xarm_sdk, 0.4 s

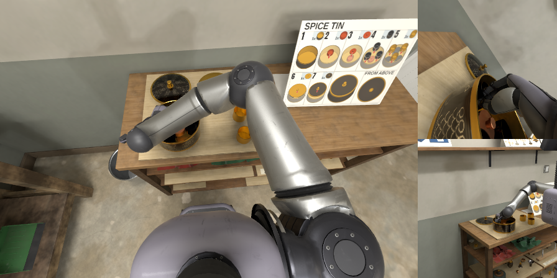R 465 122 62, 30 -14 -94, 93 -17 32, 0, tips 13 33 104, 19 46 105, 5 44 106, -8 36 47. Base. Head -5 64. Camera 113 -6 593, 44 -4 -90, -9 -100 0
arm.set_servo_cartesian([465.0, 121.5, 61.7, 161.2, 4.8, 77.9])
arm.set_gripper_position(0)
arm.move_thumb(13.1, 32.8, 104.1)
arm.move_index(19.1, 46.1, 105.5)
arm.move_middle(5.1, 43.9, 105.7)
arm.move_ring(-8.3, 36.1, 47.4)
base.move(0.0, 0.0, 0.0)
head.move(-5.0, 63.9)

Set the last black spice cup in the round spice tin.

arm.set_servo_cartesian([464.7, 121.4, 54.2, 161.2, 4.7, 78.0])
arm.move_thumb(12.1, 40.9, 101.1)
arm.move_index(19.1, 41.1, 103.5)
arm.move_middle(4.6, 38.0, 102.7)
arm.move_ring(-8.3, 36.1, 46.4)
head.move(-5.0, 63.8)
